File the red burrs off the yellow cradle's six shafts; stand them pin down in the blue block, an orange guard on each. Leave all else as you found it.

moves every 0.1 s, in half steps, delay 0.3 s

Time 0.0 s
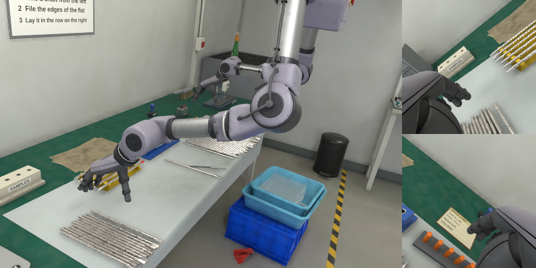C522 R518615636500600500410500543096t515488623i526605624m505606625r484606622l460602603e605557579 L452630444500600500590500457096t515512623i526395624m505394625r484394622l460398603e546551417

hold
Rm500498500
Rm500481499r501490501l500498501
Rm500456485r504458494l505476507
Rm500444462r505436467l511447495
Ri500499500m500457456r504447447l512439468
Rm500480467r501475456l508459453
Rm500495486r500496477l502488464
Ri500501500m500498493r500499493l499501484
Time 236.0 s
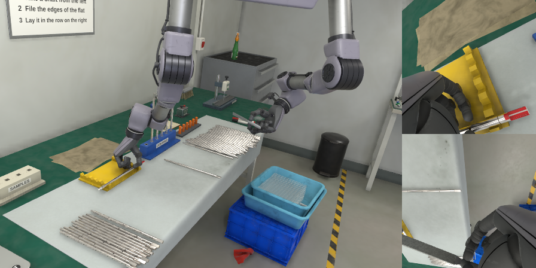C522 R555602534411498454507598482000t516534609i521552610m505545562r488543555l472540551e607539487 L452658525537591483591461487003t516467608i522441609m505457573r489460566l473462559e487547479

hold
Lt500496500i500503500
Lt500495500i500505500
Lt500495500
Lt500501500i500505500
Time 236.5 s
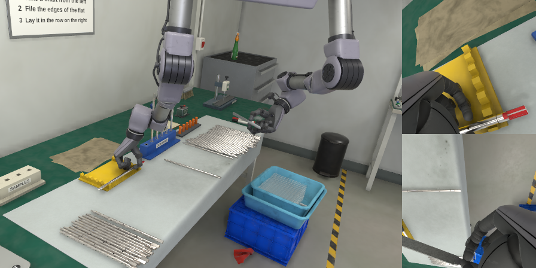C522 R555602534411498454507598482000t516534609i521552610m505545562r488543555l472540551e607539487 L452658525537591483591461487005t516468609i522439609m505456574r489460566l473462559e487547479

Li499505500
Lt500500499i500501500
Lt501492497i500504497m500500499r500500499l500500499
Lt502487494i500508494m500500497r500500497l500500497
Lt501491496i499505496
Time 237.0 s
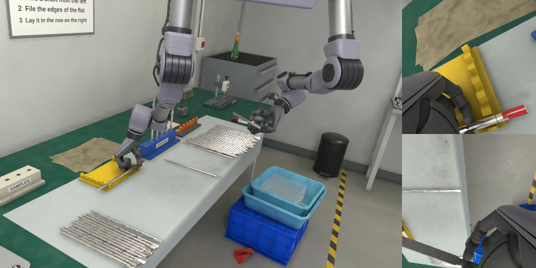C522 R555602534411498454507598482000t515534609i521552610m505545562r488543555l472540551e607539487 L452658525537591483591461487000t515466609i522446610m505456574r489460566l473462559e487547479

Lt501492497i499506497m500500497r500500497
L498494500m500500497r500500497l500500498
L498484500m500500497l500500498
L500474500m500500497r500500497l500500498
L502466502500502498500m500500497r500499497l500500498
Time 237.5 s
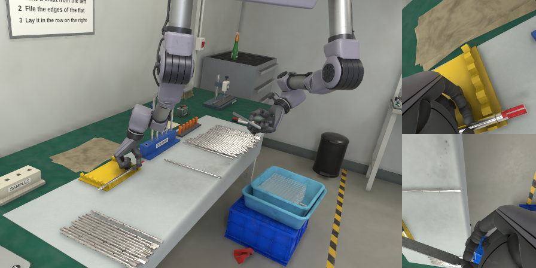C522 R555602534411498454507598482000t515534609i521552610m505545562r488543555l472540551e607539487 L452658525537591483591461487000t515464608i521446609m505456571r489460563l473462557e487547479

L511450504507504495500
L527428509517508487500t502492496i499508495m500500497r500499497l500499498
L543420512522510480500t502490495i499510493m500500497r500499498l500499498
L553422520525512476500t503489494i499511492
L560432527525512472500t504487493i499513491m500499498r500499499l500499499
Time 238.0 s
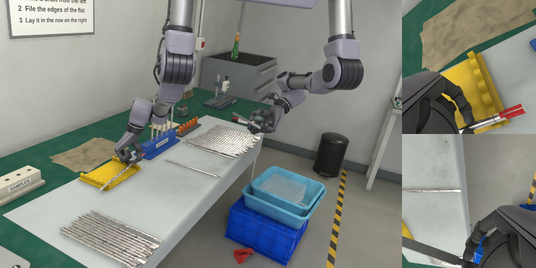C522 R555602535411498454507598482000t515534609i521552610m505545562r488543555l472540551e607539487 L453650525538591484590460485000t515463608i521446610m505456566r488459559l473462554e488545473

L566444530524510470500t504486493i499514491r500499499l500499499
L566452530523508472500t505486493i499514490r500499499
L567456534524508470500l500499499
L567458534524510470500
L567458536524510470500
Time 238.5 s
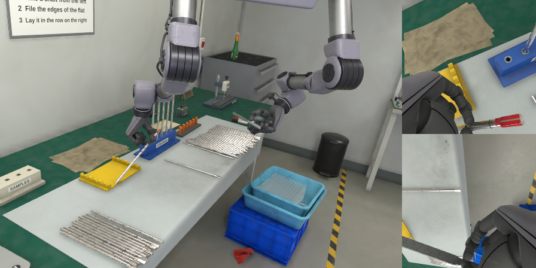C522 R555602534411498454507598482000t515534609i521552610m505545562r488543555l472540551e607539487 L468632531555583498578447467000t513462607i521446609m505455563r488458556l472461552e492540458

L565462534523508472500
L567464536526508470500
L564466538526508470500
L562466538523506472500
L564466538525506472500i499515489
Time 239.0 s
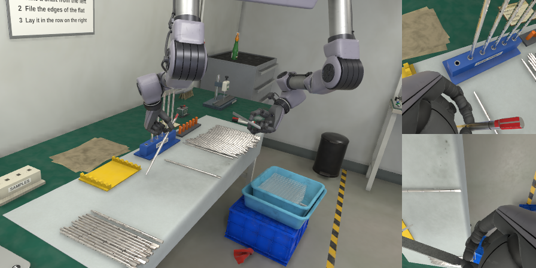C522 R555602534411498454507598482000t515534609i521552610m505545562r488543555l472540551e607539487 L486620540575566509560438450000t513461607i521446609m505455563r488457556l472460551e495538455

L565470536525508472500
L563474536525508472500
L560476537525506472500
L562480540526504470500
L562486538525504472500t507487494
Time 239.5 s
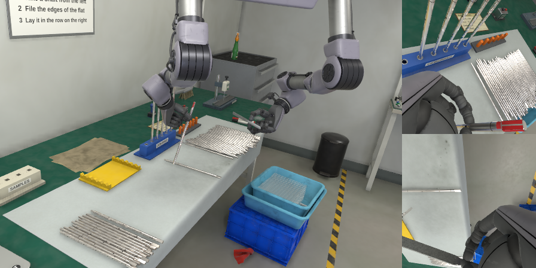C522 R555602534411498454507598482000t515534609i521552610m505545562r488543555l472540551e607539487 L503610550589543515541439432000t513461607i521447609m505455563r488457556l472460551e498538457

L564492538525506472500
L566500538525506472500
L566510538525502474500
L567520536523502474500
L561526531520500477500
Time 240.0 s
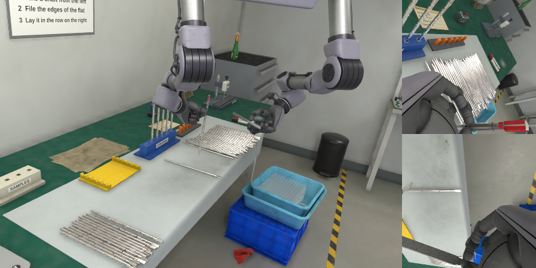C522 R555602534411498454507598482000t515534609i521552610m505545562r488543555l472540551e607539487 L520604559597516517523449417000t513462607i521447609m505455563r488457556l472460551e500541464

L554526526515498482500
L542526518510498488500
L528526511507500493500
L515522509505500497500
L506516503
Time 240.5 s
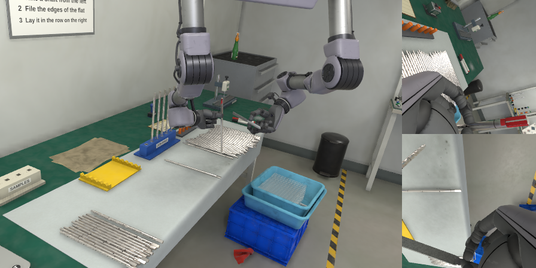C522 R555602534411498454507598482000t515534609i521552610m505545562r488543555l472540551e607539487 L536608568598492517513463408000t514462607i521447609m505455563r488457556l472460551e501546480

L502510500
hold
hold
L500500500
hold
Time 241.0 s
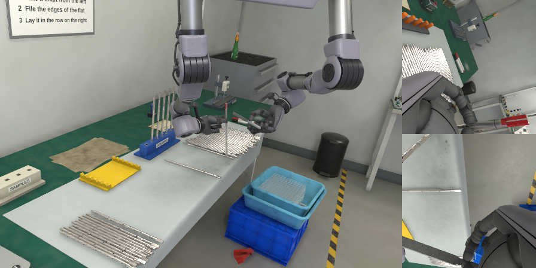C522 R555602534411498454507598482000t515534609i521552610m505545562r488543555l472540551e607539487 L540612569598488517512466407000t514462608i521447609m505455563r488457556l472460551e499547489

R495498507498498500500t503516491i499485489 L500504500498500502500t506486494i499515488
R484494521496496497500t503517490i499484488 L500508500493500505500
R468494543496496497500 L498512500490500508500
R454494563497498495500 L498516498493498507500
R451496568498498498500 L500518500495498505500
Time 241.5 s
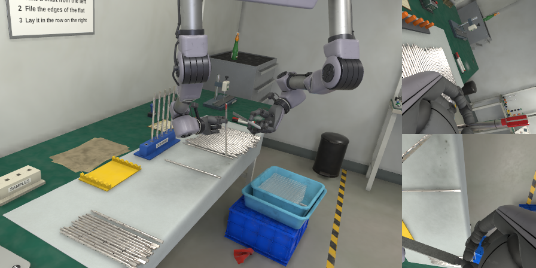C522 R555602535411498454507598482000t515534609i521552610m505545562r488543555l472540551e607540488 L540613569598488517512465407000t514462608i521447609m505455563r488457556l472460551e499547489

R456496561 L500516502
R469498545 L500512500
R479500527
R489500514
L501508494
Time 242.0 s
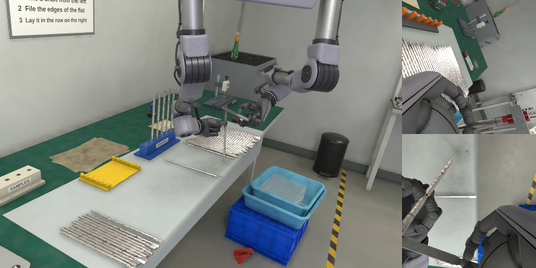C522 R545600549412499452510597480000t515534609i521552610m505545562r488543555l472540551e595545500 L540616570598494518514461409000t515463608i521447609m505455563r488457556l472460551e500547489

hold
hold
hold
hold
R498496514494496497500
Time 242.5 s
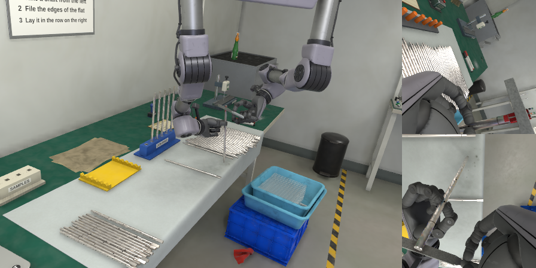C522 R542600553412499452510597480000t515534609i521552610m505545562r488543555l472540551e592546504 L540617570598494518514461409000t516463608i521447609m505455563r488457556l472460551e500547489

R495494530491494496500
R495494538494494497500
R504496523
R521498494
R538496468
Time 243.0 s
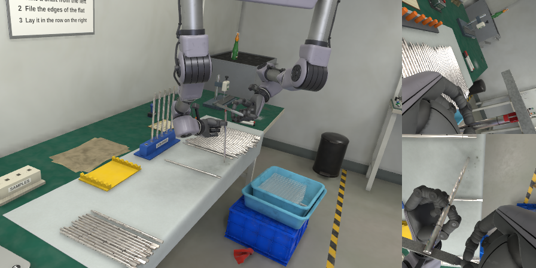C522 R541599557414498450512596476000t515534609i521552610m505545562r488543555l472540551e591547508 L540617570598494518515461409000t516463608i521447609m505455563r488457556l472460551e500547489

R547496452
R540496456
R510500492
R477502528
R457504547
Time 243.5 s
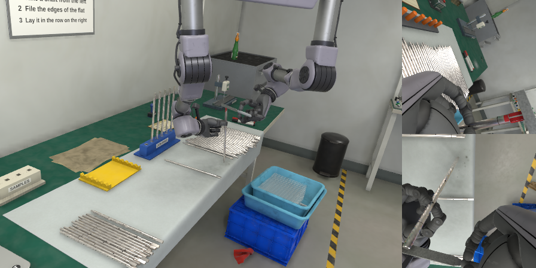C522 R549599552414499449513596476000t515534609i521552610m505545562r488543555l472540551e597547506 L540617570598494518514461409000t516463609i521447609m505455563r488457556l472460551e500547489

R460502542
R490500508
R525498472
R547498452
R542498457
